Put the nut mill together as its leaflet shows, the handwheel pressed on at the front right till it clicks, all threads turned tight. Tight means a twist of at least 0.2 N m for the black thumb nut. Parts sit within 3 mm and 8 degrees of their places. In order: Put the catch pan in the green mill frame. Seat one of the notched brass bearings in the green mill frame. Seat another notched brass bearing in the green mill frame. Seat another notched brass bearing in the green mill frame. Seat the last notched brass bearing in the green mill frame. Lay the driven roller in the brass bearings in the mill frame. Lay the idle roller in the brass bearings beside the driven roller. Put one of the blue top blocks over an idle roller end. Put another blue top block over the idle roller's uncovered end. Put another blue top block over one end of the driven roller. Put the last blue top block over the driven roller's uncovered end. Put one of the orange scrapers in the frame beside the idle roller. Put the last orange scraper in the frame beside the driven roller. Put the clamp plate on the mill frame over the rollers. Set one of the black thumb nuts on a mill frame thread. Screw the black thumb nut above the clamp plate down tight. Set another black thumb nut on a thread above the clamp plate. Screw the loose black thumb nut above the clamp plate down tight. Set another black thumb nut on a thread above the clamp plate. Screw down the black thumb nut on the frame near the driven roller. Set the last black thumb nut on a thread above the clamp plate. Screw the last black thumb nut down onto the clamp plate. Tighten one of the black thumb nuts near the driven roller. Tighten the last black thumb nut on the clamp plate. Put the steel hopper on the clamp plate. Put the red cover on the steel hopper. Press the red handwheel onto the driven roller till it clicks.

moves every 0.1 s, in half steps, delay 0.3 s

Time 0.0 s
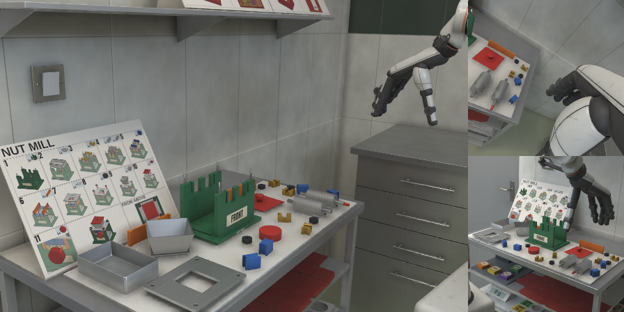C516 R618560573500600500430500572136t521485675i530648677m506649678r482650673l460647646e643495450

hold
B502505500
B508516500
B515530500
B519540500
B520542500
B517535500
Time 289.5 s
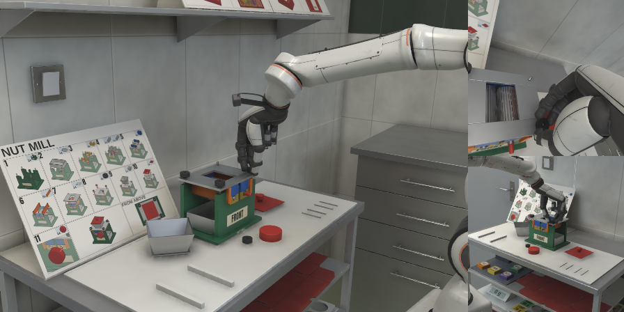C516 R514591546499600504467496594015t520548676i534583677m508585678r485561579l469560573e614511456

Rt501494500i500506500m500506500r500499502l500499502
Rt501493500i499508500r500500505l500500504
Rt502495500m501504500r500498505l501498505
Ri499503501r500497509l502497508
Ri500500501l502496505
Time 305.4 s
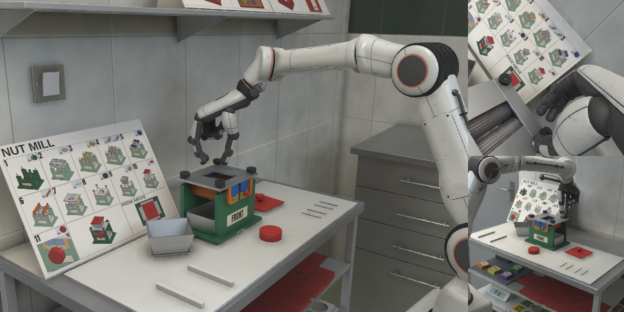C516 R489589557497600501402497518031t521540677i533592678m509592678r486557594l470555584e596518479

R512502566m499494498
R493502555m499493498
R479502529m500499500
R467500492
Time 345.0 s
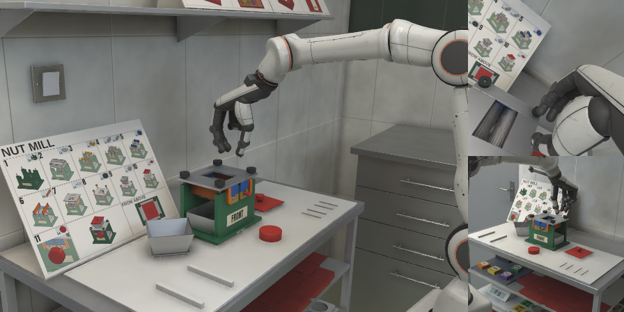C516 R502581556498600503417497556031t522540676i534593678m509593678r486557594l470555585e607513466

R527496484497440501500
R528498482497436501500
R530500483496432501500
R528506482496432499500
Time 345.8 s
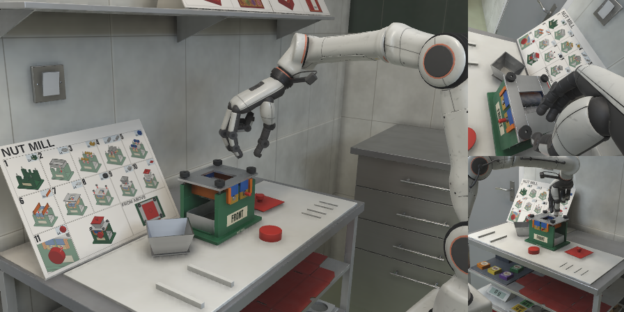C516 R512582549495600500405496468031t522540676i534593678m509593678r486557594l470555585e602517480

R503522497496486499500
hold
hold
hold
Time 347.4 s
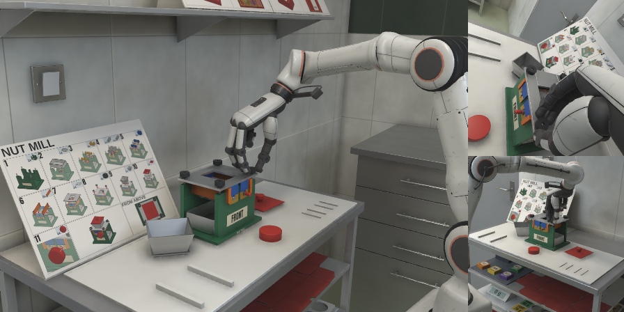C516 R514591547496600498405496469017t521548676i534586678m509586678r486557594l470555585e603516479

R503500499502522501500t505536485i497481493r500500496l501501496
Rr500501496
Rr500501496l500501497
Rr500501496l500501497
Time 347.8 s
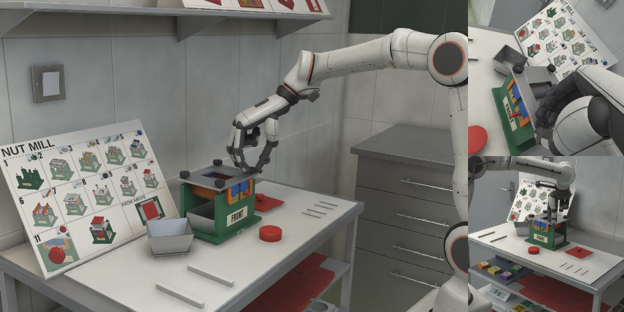C516 R514591547496600498400496492013t521550676i534585677m508584677r486557588l470557579e607514472

R503498499500502500500
R503498499500512500500r500501496l500501497
R503498499500522500500
R503498499503528499500
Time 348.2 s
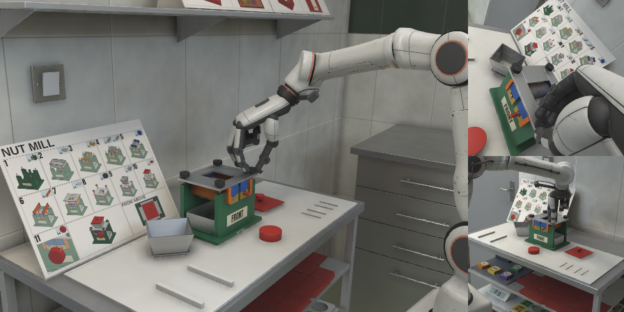C516 R514591547496600499400496493013t521550676i534585677m508584677r486558583l470558575e608513471

R503498499503530499500t505535485r499502498l500501498
R503498499502530501500
R502498501502528501500
R502498501502518501500
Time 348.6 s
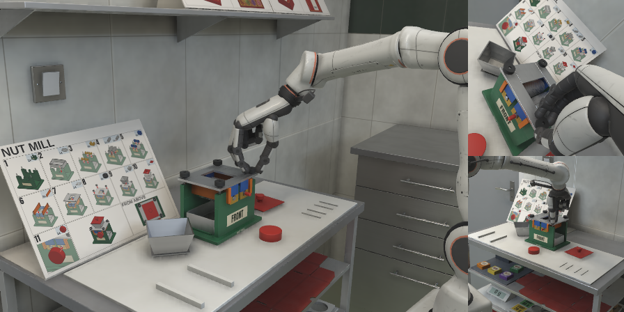C516 R514591547496600499401496512012t520550676i534584677m508584677r486559581l469559573e611512466

hold
hold
R502498501500512500500
R502498501500524500500
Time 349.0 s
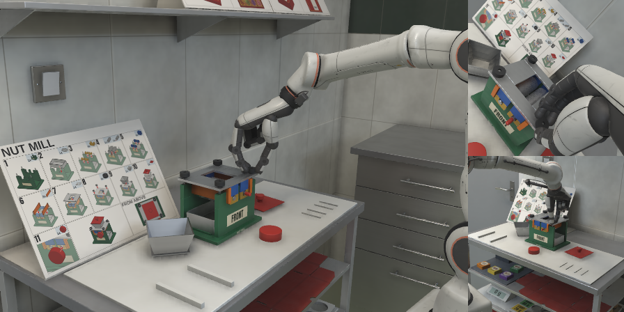C516 R514591547496600500403496525012t520550676i534584677m508584677r485560580l469560572e613511463

R503498499500528500500
R503498499501530498500
R503498499501530498500
R503498499503528499500
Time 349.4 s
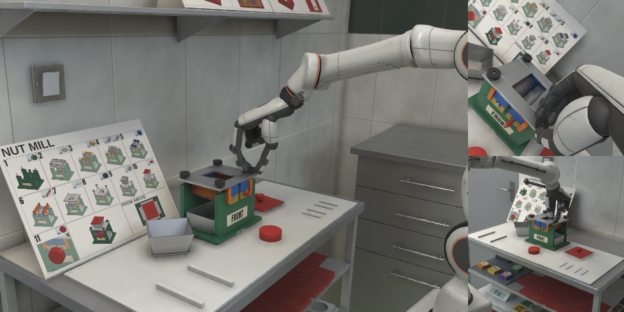C516 R514591547496600500408496538012t520550676i534584677m508584677r485560580l469560572e614511460

R503498499502518501500
hold
R504498501
Rt508535485m500482492r500501499
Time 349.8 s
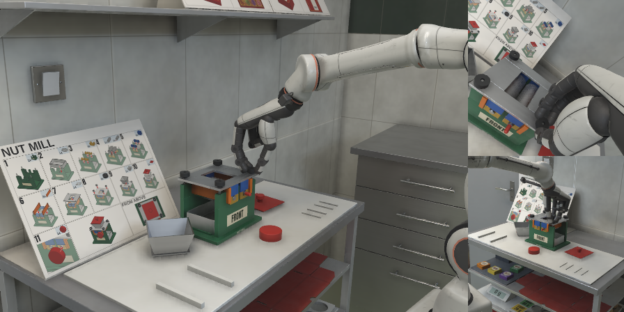C516 R514591547496600502417496555012t519550675i535584677m508584677r485560580l469560572e616510457

R504498501501502498500
R502498501500512500500
R503498499500524500500
R503498499500530500500
R503498499500530500500
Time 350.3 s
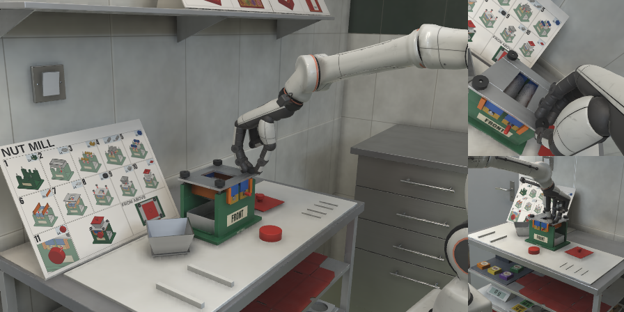C516 R514591547497600502417496556013t520550676i535584677m509585677r486561579l469560572e617510456

R503498499500530500500
R503498499501528498500
R503498499501518498500
R502498501500508500500t509535485i495481493m499481491
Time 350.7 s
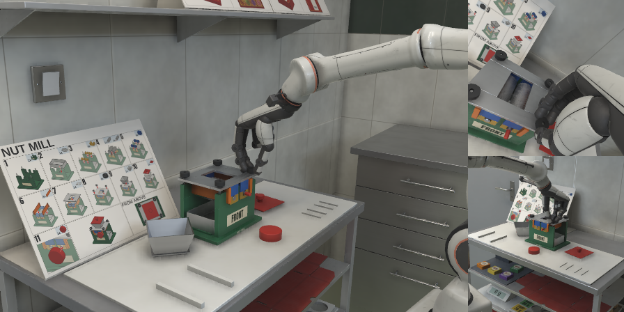C516 R514591547496600502431496572013t519551675i535584677m509585677r486561579l469560572e618510455

hold
hold
R504498499498512499500
R503498499498526499500
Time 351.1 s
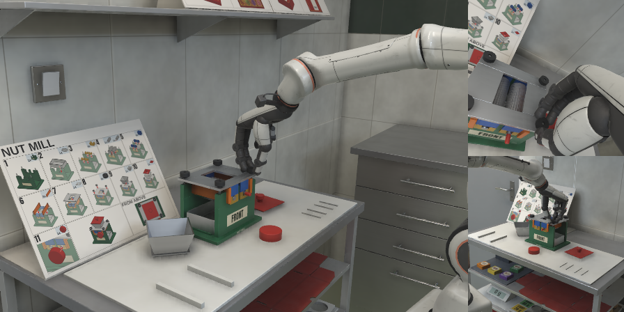C516 R514591546497600503439496579013t519550676i534584677m509585678r486561579l469560572e618510455

R503500499500530500500
R503500499500530500500
R502498501501530498500
R502498501501530498500t510535485
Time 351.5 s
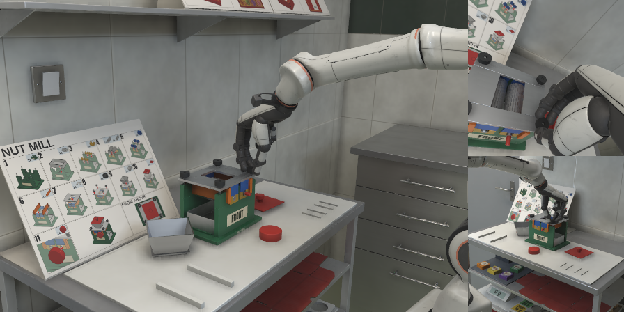C516 R514591546497600503449496586013t519550676i534584678m509585678r486561579l469560572e617510455

R504498501500520500500
hold
hold
Rt508527490i497485495m499486494
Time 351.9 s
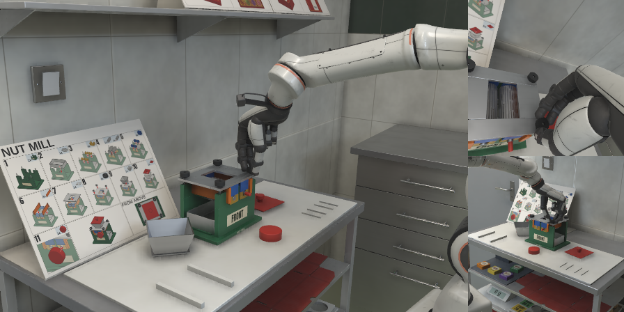C516 R514591546498600504467495594013t519550676i534584678m509585678r486561579l469560572e615511456

Rt502509497i499495498m500495498
Rt500499500i500501500m500501500
Rt500499500m500501500
Rt500499500i499502500m500502500
Rt500499500i499502500m500502500
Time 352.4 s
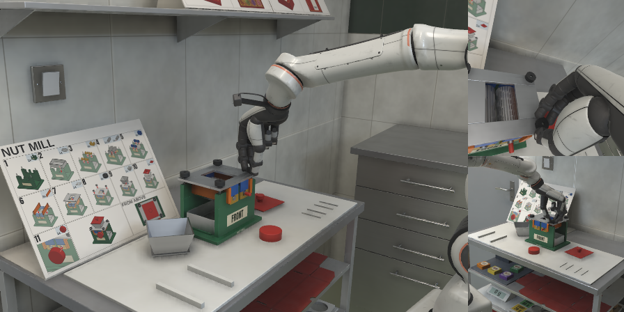C516 R514591546498600504468495595014t520549676i535585678m509585678r486561579l469560572e615511456

Rt500494500i499505500m500506500r500499502l500499502
Rt501492500i500507500
Rt502494500r500497509l501497507
Ri500502500r500498506l501498504
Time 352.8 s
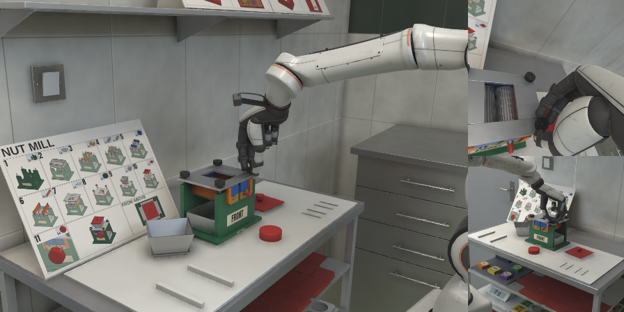C516 R514591547498600504469496595020t520547676i534588678m509588678r486561579l469560572e615511456

Ri500499500r500496507l501498508
Rr500498505l501499506
R501496498500498500500l501499506
R500494500500490500500r500500503
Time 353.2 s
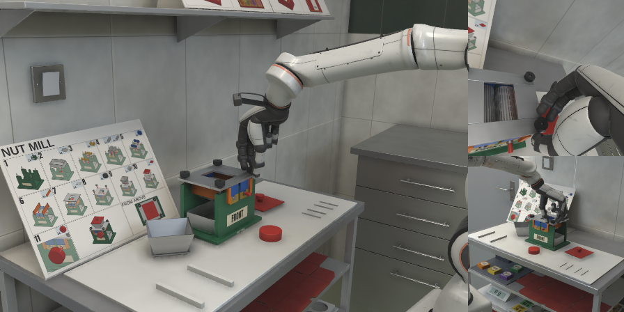C516 R514591547498600504469496595032t521540676i534594678m509592678r486558587l469557578e615511456

R501492503500480500500r500501502
R504496501498466499500r500501502
R503498499498454499500
R504498501500450500500
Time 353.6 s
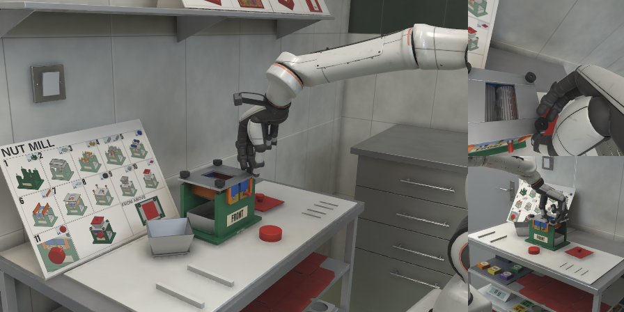C516 R514591547498600504464496593032t521540676i534593678m509592678r486556592l470555584e616511456

R504498501501452503500
R504498501499456502500
R504498501499456502500
R501498503499454502500
